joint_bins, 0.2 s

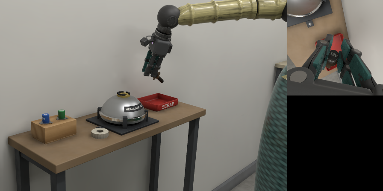R joints 125 26 69 100 103 70 -1, 779 18 172, 35 7 -93, 89 -34 31, 21. Torso joints 504. Camera -342 824 466, 79 -55 -28, -56 -83 5

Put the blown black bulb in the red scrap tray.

118 119 121 105 143 157 76 36 128
